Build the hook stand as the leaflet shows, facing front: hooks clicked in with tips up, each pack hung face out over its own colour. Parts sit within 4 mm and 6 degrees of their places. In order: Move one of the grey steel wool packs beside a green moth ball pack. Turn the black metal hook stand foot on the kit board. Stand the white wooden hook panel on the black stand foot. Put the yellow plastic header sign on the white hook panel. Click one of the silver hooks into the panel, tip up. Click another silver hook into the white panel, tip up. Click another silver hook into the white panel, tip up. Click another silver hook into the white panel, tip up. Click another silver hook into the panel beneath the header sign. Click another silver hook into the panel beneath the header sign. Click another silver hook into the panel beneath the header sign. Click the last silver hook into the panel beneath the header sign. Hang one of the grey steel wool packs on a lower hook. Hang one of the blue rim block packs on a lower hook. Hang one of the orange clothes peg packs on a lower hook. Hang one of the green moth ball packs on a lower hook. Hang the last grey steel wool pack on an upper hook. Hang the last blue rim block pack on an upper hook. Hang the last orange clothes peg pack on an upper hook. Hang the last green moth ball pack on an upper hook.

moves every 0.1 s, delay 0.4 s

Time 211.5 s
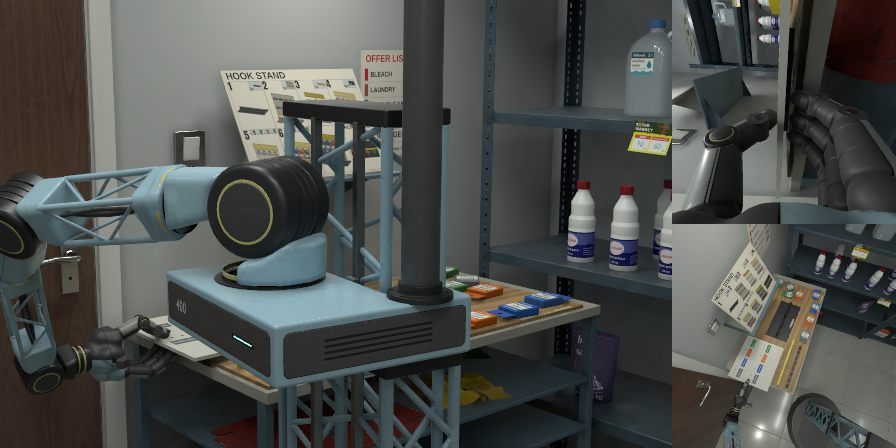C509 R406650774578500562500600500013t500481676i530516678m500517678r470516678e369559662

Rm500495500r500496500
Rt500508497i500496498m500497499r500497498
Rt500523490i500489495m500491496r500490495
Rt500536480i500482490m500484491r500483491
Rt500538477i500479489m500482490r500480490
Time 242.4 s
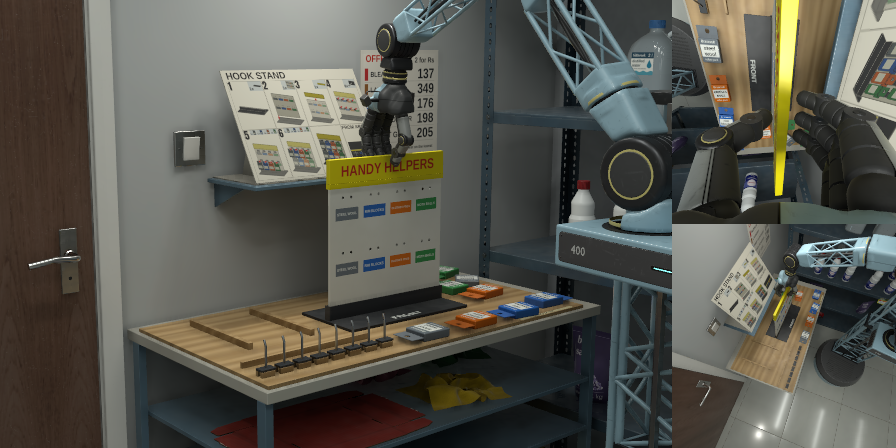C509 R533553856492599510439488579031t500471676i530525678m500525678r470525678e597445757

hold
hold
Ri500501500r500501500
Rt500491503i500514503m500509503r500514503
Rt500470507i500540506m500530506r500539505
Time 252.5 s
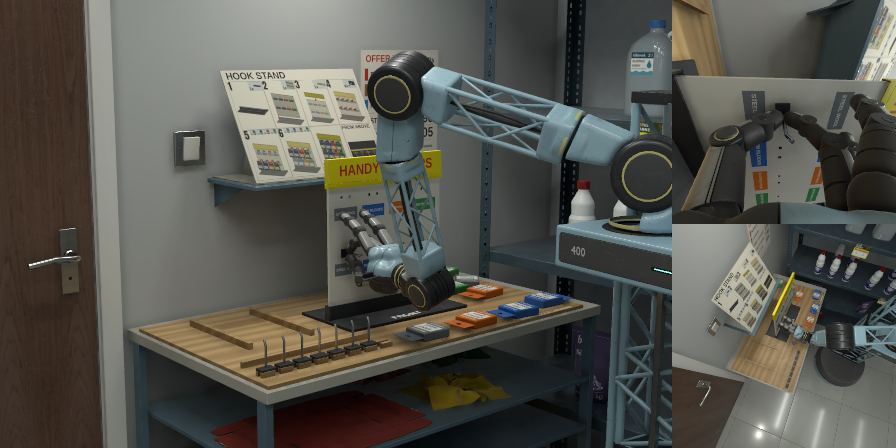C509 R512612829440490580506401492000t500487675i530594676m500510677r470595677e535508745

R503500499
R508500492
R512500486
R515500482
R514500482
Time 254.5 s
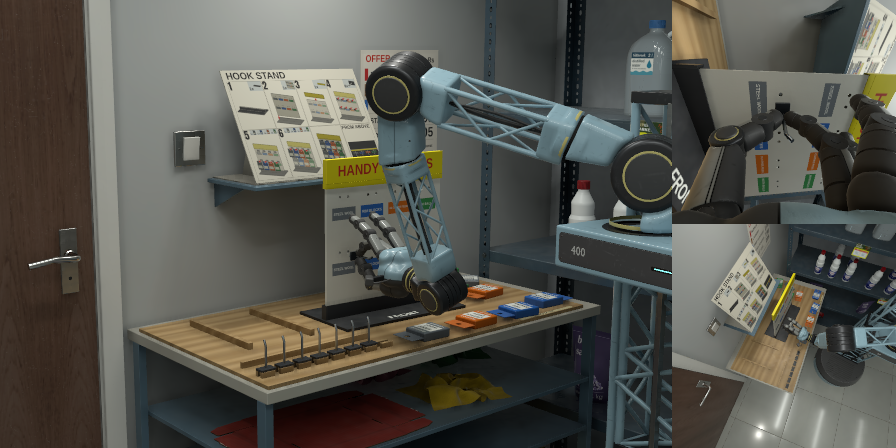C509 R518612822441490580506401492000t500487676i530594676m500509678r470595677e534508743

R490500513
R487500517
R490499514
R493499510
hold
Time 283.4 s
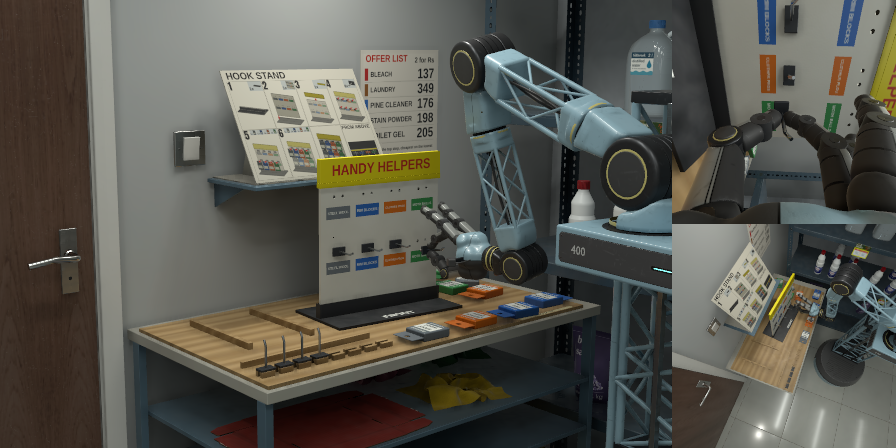C509 R563613851435503576500400505000t500485675i530600675m500508677r470604673e582498797

hold
R499500500
hold
hold
R495499507500501500500
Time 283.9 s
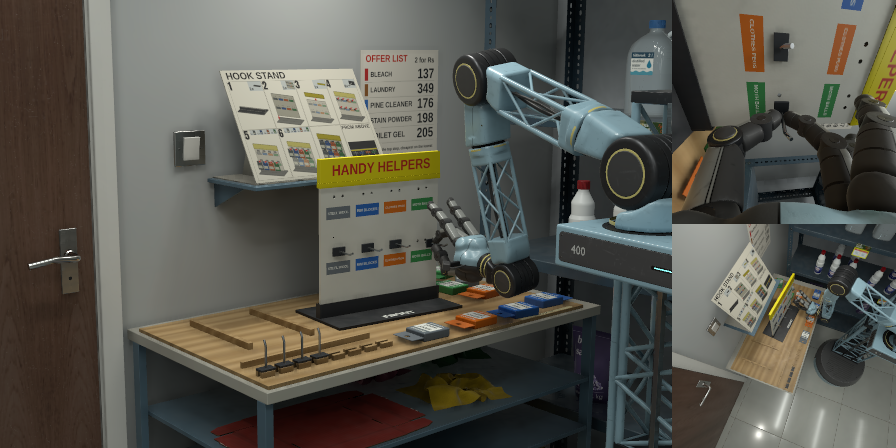C509 R567611860445488583507401490000t500485675i530600675m500508677r470604673e585505802

R491499513500502500500
R489499514
R492499511500501499500
R494499509t500509496m500488495
R494500509
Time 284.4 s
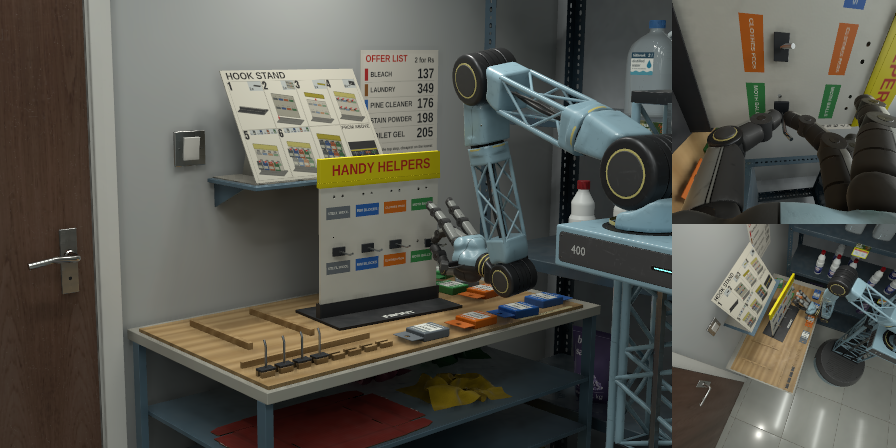C509 R566611862446488583507401490000t500485675i530600675m500508677r470604673e585505802

R491500513
R488500517
R491499513
R492499511t500507498m500486494
hold
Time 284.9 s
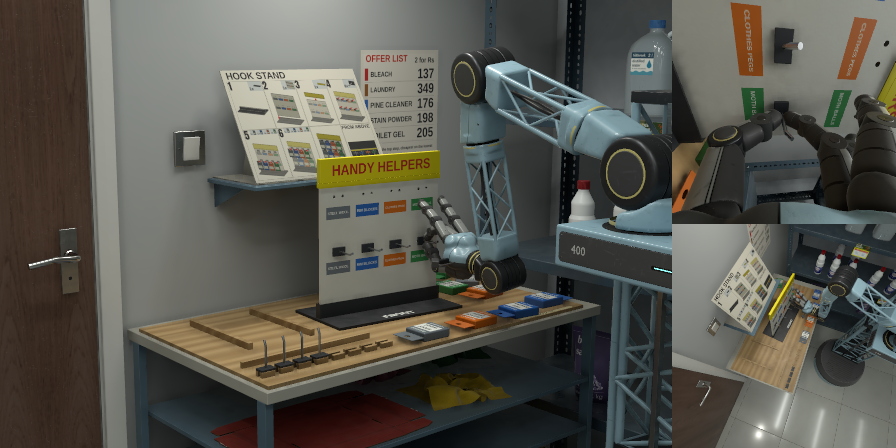C509 R562611868447488584506401490000t500485675i530600675m500508678r470604673e584504801

hold
hold
hold
hold
R494499506500498500500
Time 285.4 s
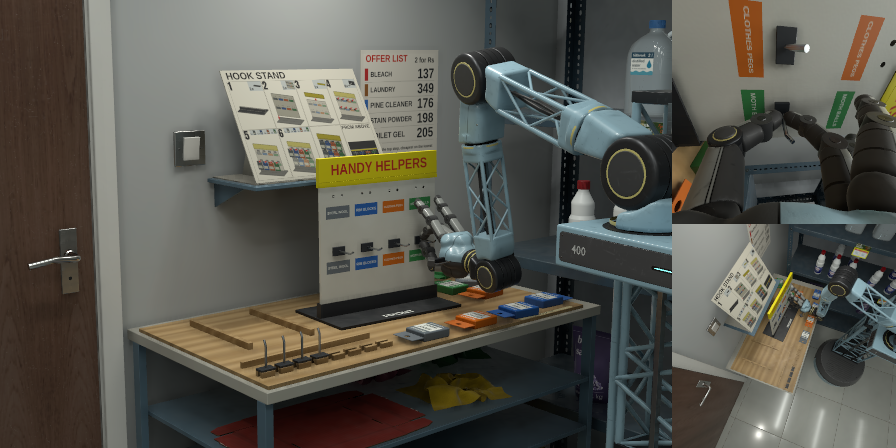C509 R560611871447489584506401490000t500486675i530600675m500509677r470604673e583505801

R492499508500497500500
R491499511500496500500
R489499513500496501500
hold
hold
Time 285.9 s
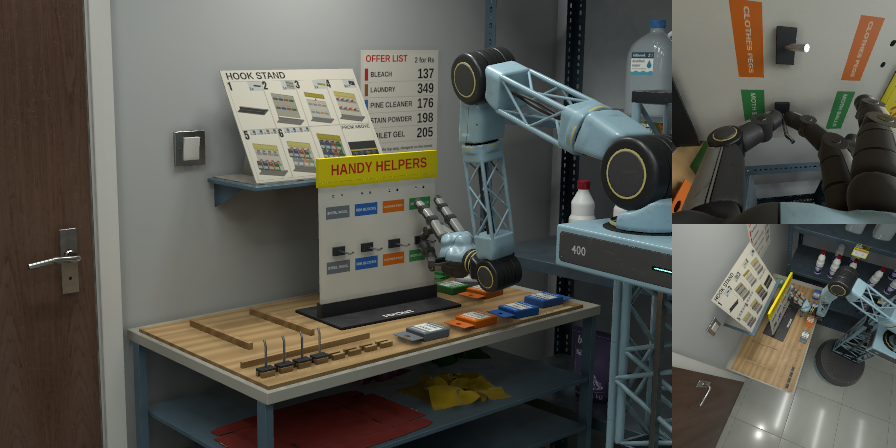C509 R560611871446489583506401490000t500486674i530600675m500509677r470604673e584505801

hold
R495499500t500505498m500489496
R497499496t500502500m500496499r500501499
R500499493t500499500m500501500r500501500
R504498490500499500500e504497501
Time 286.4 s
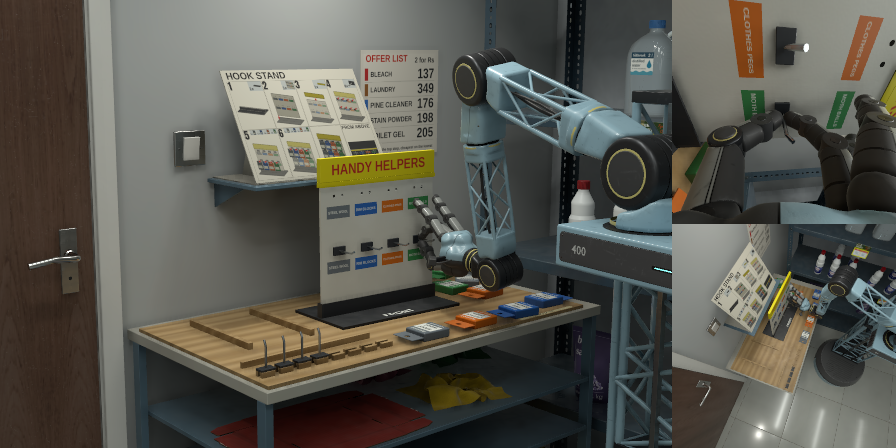C509 R559611874443489582507401491000t500486674i530600675m500509677r470604673e584505802

R510498487499499498500r500502499
R514498483497500497500t500499500m500502500r500501500
R519498475494500495500t500497500i500502499m500504500r500501500
R522497470491500494500t500492500i500509494m500509500r500507495
R516497471487501492500t500491500i500514491m500510500r500508494
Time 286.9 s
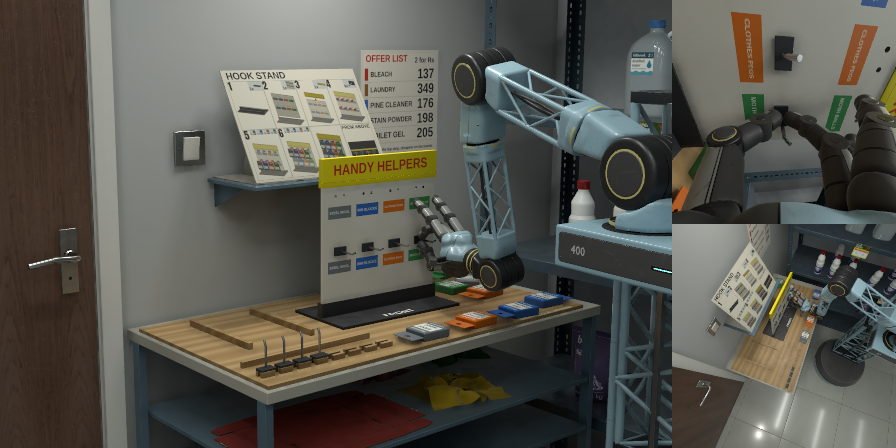C509 R559611871442489581507401491002t500485675i530600675m500510677r470604673e584505801

R505499473484502491500t500494501i500518487m500508501r500510493
R495500472481503491500i500515489r500512491
R491501469479503491500t500500501i500511492r500511491
R485501463478502491500i500506495
R480503457477501491500r500504496
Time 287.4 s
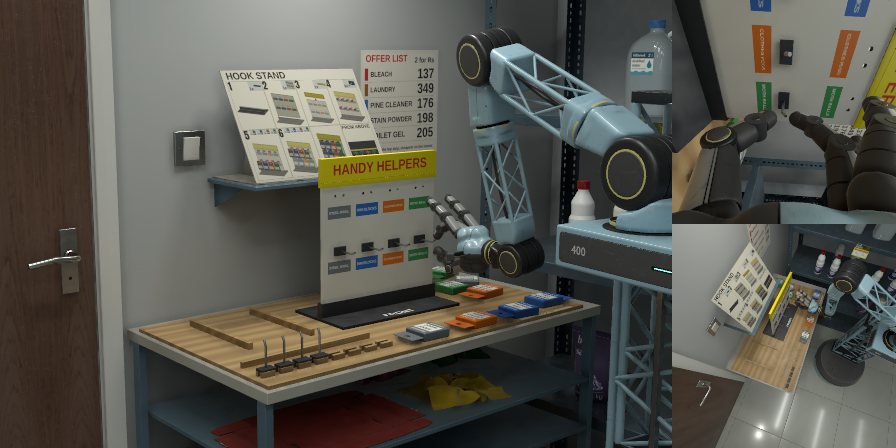C509 R568611858443507582496400506018t500477675i530610668m500519677r470611668e586494797

R474504452478500491500i500502498r500505496e505453457
R470505448479499491500i500504496e504458458
R466505446480497492500e501465459
R463505445481496492500r500501499e499471461
R462506447483496492500i500505496
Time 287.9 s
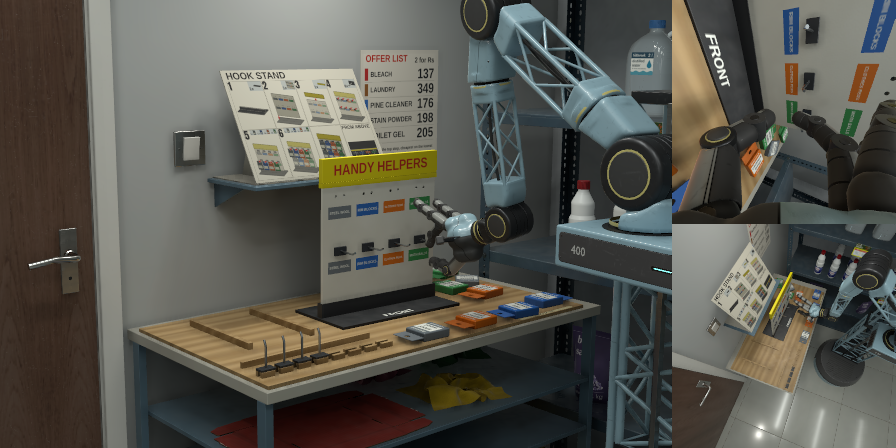C509 R561613840449544574483410541022t500476676i530621660m500521678r470620661e586470780

R462506447484495492500
R461506448486494492500i500503498
R460506448487494492500
R459506448488494491500
R458506449488494491500
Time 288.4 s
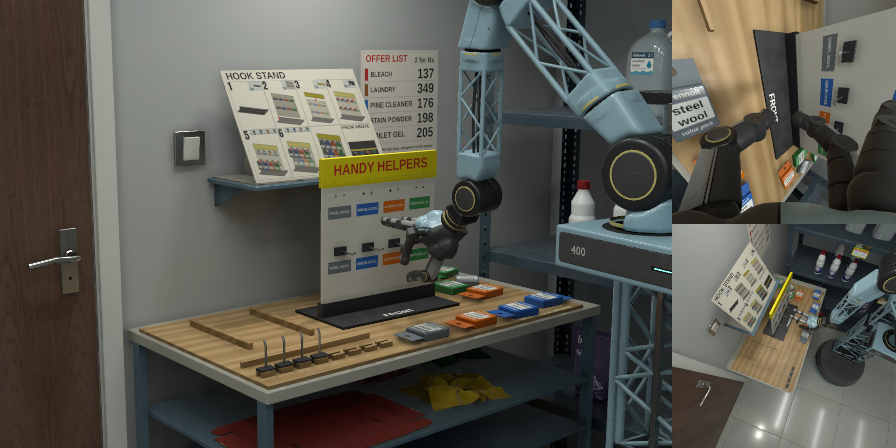C509 R544616813454570554470430565022t500476676i530624658m500521678r470625657e585454760

R458506450489494490500
R458507451489495490500
R459507452490495490500
R461506455491496490500
R463506458492497489500
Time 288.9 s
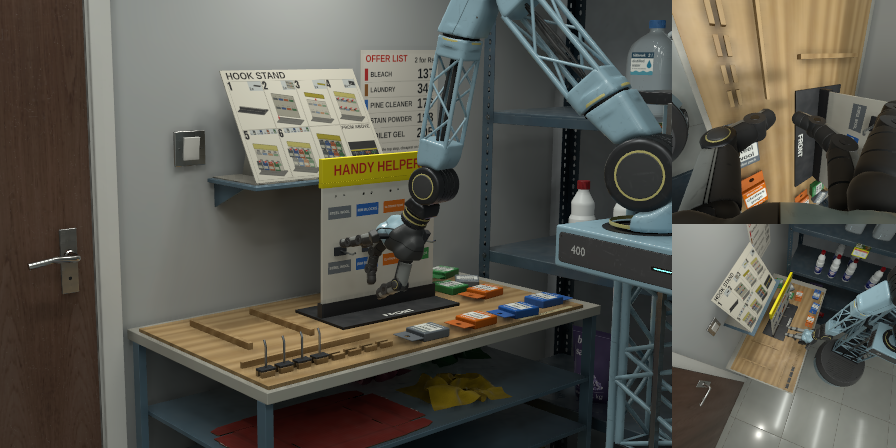C509 R524620787461586533454451574022t500476676i530624657m500521678r470625657e579450745

R464506461493498488500
R466507464494499487500
R470507469495499488500
R476508476497499489500
R487505487
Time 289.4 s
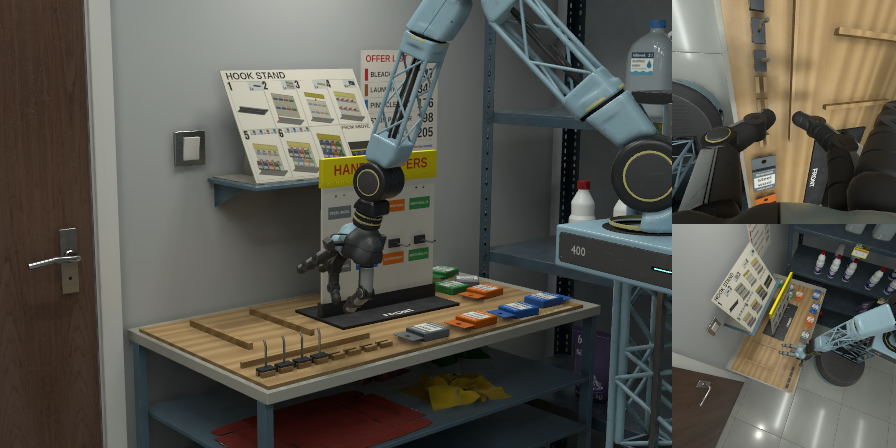C509 R504624764476596516442473577022t500476676i530624658m500521678r470625657e566453728

hold
hold
hold
R500510499
R501520499t500503500m500498500
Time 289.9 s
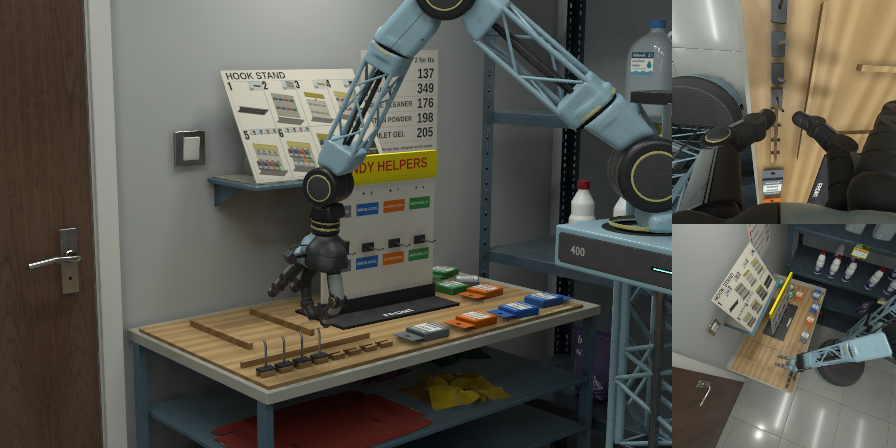C509 R493627752493599510437488577022t500476676i530624658m500521678r470625657e554462713

R501530500t500506500m500495500
R500532500m500495500
R501529500t500506500m500495500
R501523499t500506500m500495500
R500513500t500506500m500495500
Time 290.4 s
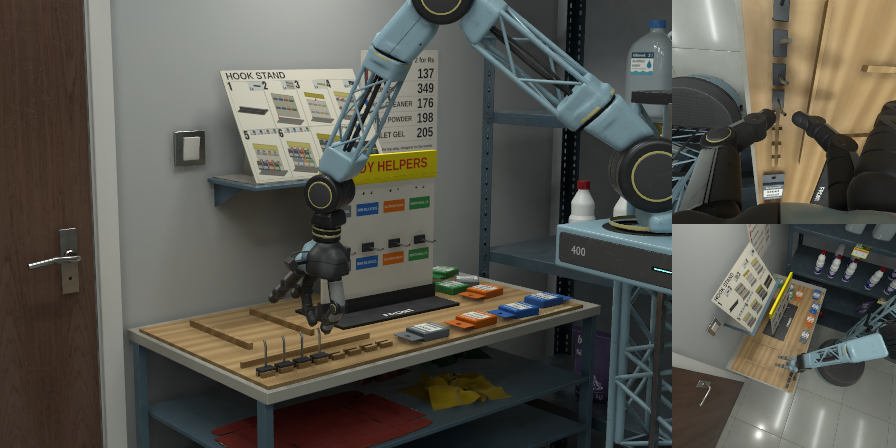C509 R493631752492599510438487577021t500477676i530624658m500521678r470625657e552464714

Rt500506500m500495500
Rt500506500m500494500
Rt500502499m500498499
Rt500505497i500499500m500493496r500498502
Rt500508496i500496504m500488494r500494505
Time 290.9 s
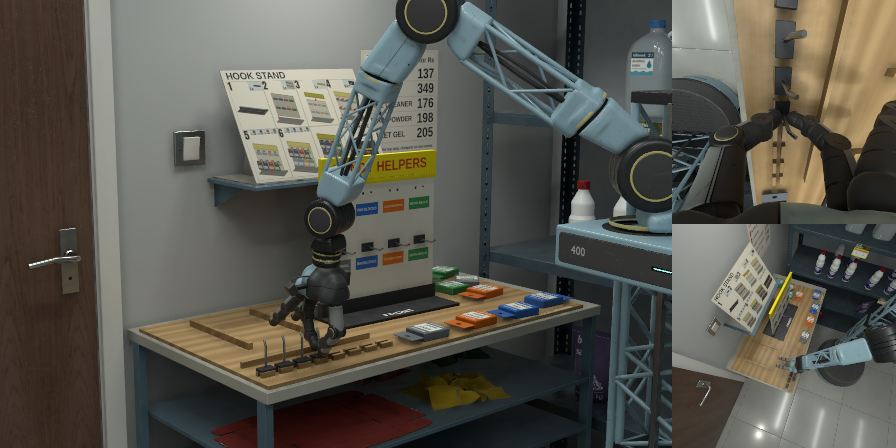C509 R493643752492599510438487577004t500486676i530624658m500513678r470625657e545472716

Rt500510495i500492507m500485493r500493506
R500498500i500492506r500492506
R501488501500501501500t500510496i500491506r500492506
R501477502500501504500i500493505r500492506
R502472506503499509500i500492505r500492505
